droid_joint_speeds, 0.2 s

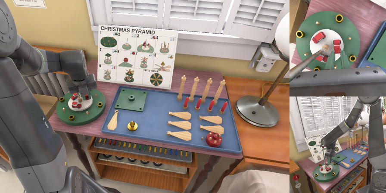R joints -44 19 105 3 44 -11, 393 243 78, 12 16 -98, 80 -60 0, 15. Torso joints 310. Base. Camera 61 -282 643, 60 38 -70, 54 -84 1

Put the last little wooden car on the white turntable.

[0.02, 0.00, 0.00, 0.01, -0.01, -0.03, 0.92, 0.000, 0.000, 0.000, 0.00]
